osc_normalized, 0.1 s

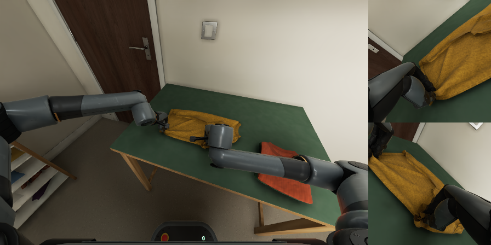R 489 -115 26, 5 -1 -100, 99 -13 5, 0, tips 16 32 123, 23 46 123, 6 46 124, -13 47 121. L 577 110 22, 4 0 -100, -97 25 -4, 0, tips 17 -33 123, 23 -47 124, 6 -45 124, -13 -48 121. Base. Head 0 46. Camera 131 0 524, 70 0 -72, 0 -100 0

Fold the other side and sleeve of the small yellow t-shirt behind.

[0.006, -0.005, 0.021, -0.007, 0.008, 0.000, 1.00, 0.000, 0.000, 0.000, 0.000, 0.000, 0.000, 0.000, 0.000, 0.000, 0.000, 0.000, 0.000, 0.000, 0.002, 0.016, 0.000, 0.000, 0.000, 1.00, 0.000, 0.000, 0.000, 0.000, 0.000, 0.000, 0.000, 0.000, 0.000, 0.000, 0.000, 0.000, 0.000, 0.000, 0.000, 0.000, 0.000]
